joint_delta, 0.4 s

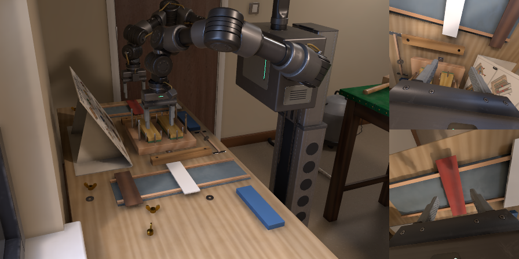R joints 112 45 -128 91 -68 15 42, 548 -407 72, 0 1 -100, -100 -5 0, 74. L joints 115 13 -116 92 -69 24 80, 554 128 149, 0 0 -100, 100 5 0, 74. Torso joints 718. Base. Camera 817 1257 661, -30 -86 -42, -95 32 2

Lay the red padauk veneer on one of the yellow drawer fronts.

R484510521489485489482500 L501510492493499501481500 B500500500
